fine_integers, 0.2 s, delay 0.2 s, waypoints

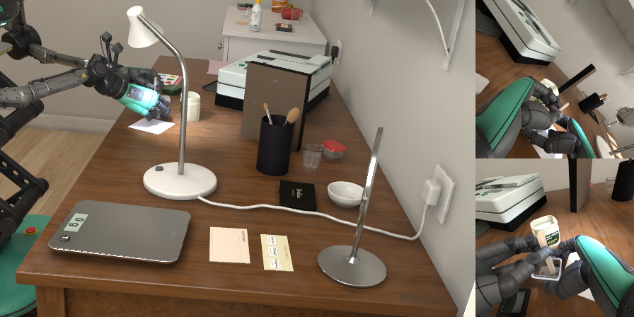R 509 47 19, 21 68 -71, 96 -28 2, 32, tips 15 21 124, 24 67 125, 7 68 125, -10 43 56, -22 42 51. L 499 52 90, 52 -85 -10, -85 -53 4, 0, tips 15 -42 124, 24 -54 125, 7 -53 125, -11 -43 56, -22 -42 51. Base. Camera 737 -1382 529, 1 91 -41, 100 3 9
50876,4654,1891,-20346,-15377,-8644,3188,1498,2090,12436,2388,6726,12511,675,6831,12470,-999,4291,5553,-2189,4177,5088,49854,5188,8958,17073,-9076,15111,0,1494,-4199,12409,2357,-5440,12504,685,-5339,12454,-1060,-4294,5618,-2205,-4173,5063,0,0,0

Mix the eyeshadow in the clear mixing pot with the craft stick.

50850,4679,1939,-20345,-15378,-8651,1795,1617,4202,11931,2266,5775,12252,621,5874,12139,-1022,4234,5607,-2148,4177,5090,49249,5372,8958,17098,-8916,14983,0,1650,-5782,11809,2225,-4822,12272,564,-4424,11943,-989,-4234,5588,-2166,-4174,5059,0,33,1
